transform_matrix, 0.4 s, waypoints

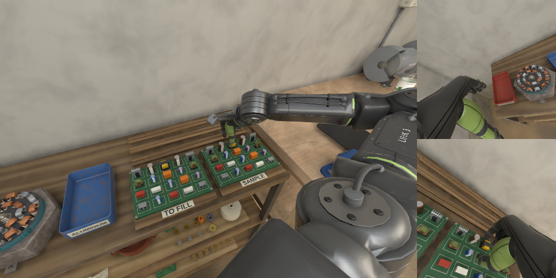R 392 -417 102, 0 -1 -100, 92 -40 0, 19, tips 15 23 125, 15 71 126, 6 43 74, -10 41 65, -22 39 59. L 461 371 330, 0 0 -100, -100 0 0, 96, tips 15 12 123, 21 -106 124, 4 -106 125, -13 -107 122, -28 -104 102. Base. Head -42 43. Camera 83 -55 545, 54 -48 -69, -66 -75 0
right matrix: 0.399 0.917 -0.001 0.392 0.917 -0.399 -0.013 -0.417 -0.012 0.005 -1.000 0.102; gripper: 0.019; thumb: 0.015 0.023 0.125; index: 0.015 0.071 0.126; middle: 0.006 0.043 0.074; ring: -0.010 0.041 0.065; little: -0.022 0.039 0.059
left matrix: 0.000 -1.000 -0.002 0.461 -1.000 0.000 -0.001 0.371 0.001 0.002 -1.000 0.330; gripper: 0.096; thumb: 0.015 0.012 0.123; index: 0.021 -0.106 0.124; middle: 0.004 -0.106 0.125; ring: -0.013 -0.107 0.122; little: -0.028 -0.104 0.102
base: 0.000 0.000 0.000
head: -0.725 0.756

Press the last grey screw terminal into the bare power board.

right matrix: 0.400 0.916 0.000 0.393 0.916 -0.400 -0.015 -0.416 -0.014 0.006 -1.000 0.102; index: 0.015 0.071 0.125; middle: 0.006 0.044 0.074; little: -0.022 0.040 0.059
left matrix: 0.000 -1.000 -0.001 0.461 -1.000 0.000 -0.001 0.371 0.001 0.001 -1.000 0.330
base: -0.001 0.000 0.000
